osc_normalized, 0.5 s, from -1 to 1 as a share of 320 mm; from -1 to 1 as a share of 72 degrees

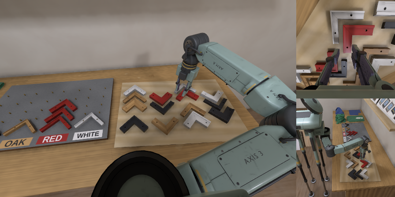R 645 -250 72, 0 1 -100, -76 -65 0, 35. Base. Head -8 50. Camera 232 -11 524, 64 -9 -77, -14 -99 0

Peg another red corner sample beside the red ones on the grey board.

[0.000, -0.023, -0.050, 0.003, 0.001, -0.006, 0.41, 0.000, 0.000, 0.000, 0.000, 0.000]
